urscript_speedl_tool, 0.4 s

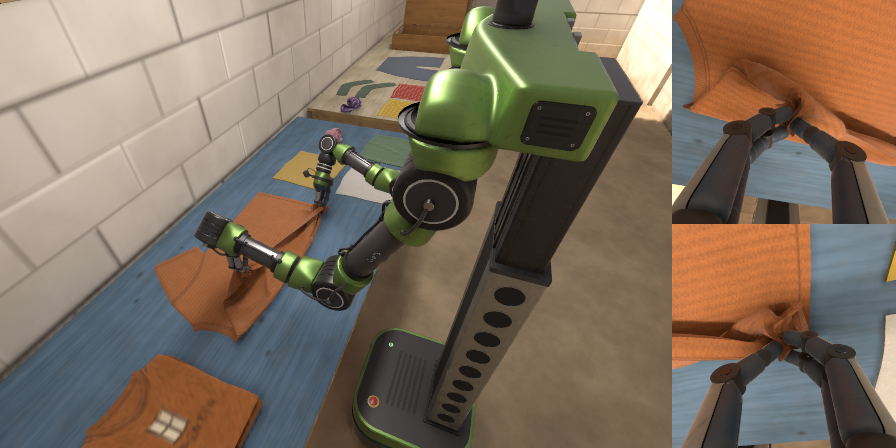R -76 858 1096, -7 100 3, 42 0 91, 0, tips 0 -8 145, 12 8 146, -12 5 145. L -308 805 708, 0 100 0, 21 0 98, 0, tips 0 15 144, 12 0 146, -12 -1 145. Base. Camera 1725, -1 67 75, 100 2 0

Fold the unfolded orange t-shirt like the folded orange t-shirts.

speedl(in_tool([0.009, -0.001, 0.033, 0.00, -0.08, 0.00]), a=5) # right
rq_move(255) # right
set_thumb([0.000, 0.000, 0.000]) # right
set_index([0.000, 0.000, 0.000]) # right
set_middle([0.000, 0.000, 0.000]) # right
speedl(in_tool([0.050, 0.008, 0.078, -0.02, 0.00, 0.09]), a=5) # left
rq_move(255) # left
set_thumb([0.000, 0.000, 0.000]) # left
set_index([0.000, 0.000, 0.000]) # left
set_middle([0.000, 0.000, 0.000]) # left
set_base([0.000, 0.000, 0.000])
